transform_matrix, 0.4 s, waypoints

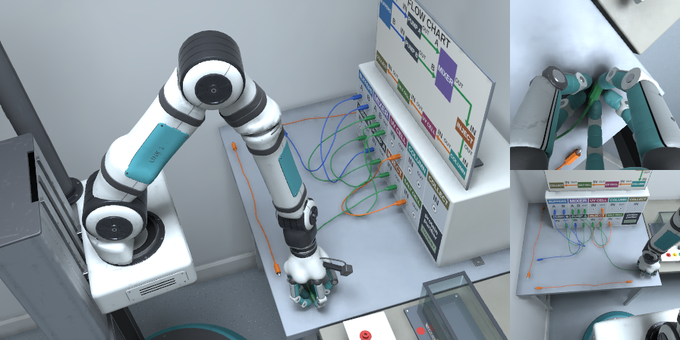R 406 -130 19, 2 -23 -97, -97 21 -7, 23, tips 0 -20 146, 19 -6 146, 11 15 146, -12 16 146, -19 -6 146. Camera 163 -771 1170, 16 68 -72, 94 -33 -10
matrix: -0.222 -0.975 0.020 0.406 -0.950 0.212 -0.232 -0.130 0.222 -0.071 -0.973 0.019; gripper: 0.023; thumb: 0.000 -0.020 0.146; index: 0.019 -0.006 0.146; middle: 0.011 0.015 0.146; ring: -0.012 0.016 0.146; little: -0.019 -0.006 0.146

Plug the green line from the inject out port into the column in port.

matrix: -0.226 -0.973 0.034 0.406 -0.893 0.193 -0.407 -0.130 0.389 -0.123 -0.913 0.016; gripper: 0.010; thumb: 0.000 -0.014 0.144; index: 0.014 -0.004 0.144; middle: 0.006 0.010 0.143; ring: -0.008 0.010 0.143; little: -0.011 -0.004 0.143
